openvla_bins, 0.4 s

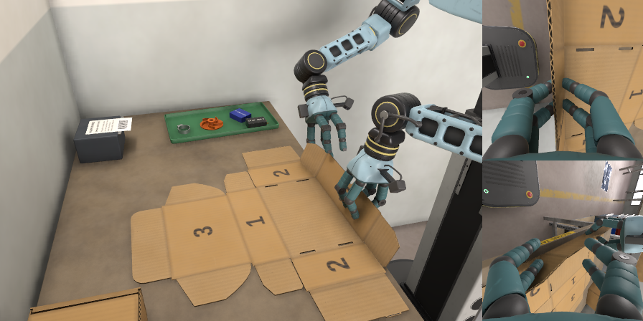R 212 -23 909, 17 97 -19, 15 -22 -96, 63, tips 19 -40 131, 19 40 131, -19 40 131, -19 -39 131. L 235 99 786, -20 84 50, -95 -4 -31, 0, tips 19 5 130, 19 -8 130, -19 -8 130, -19 5 130. Base. Camera 554, -1 -83 -55

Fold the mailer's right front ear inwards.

86 136 106 128 128 128 146 128 128 128 128 128 128 128 128 128 128 128 128 128 128 128 128 128 128 0 128 129 129 128 128 128 128 128 128 128 128 128 128 128 128
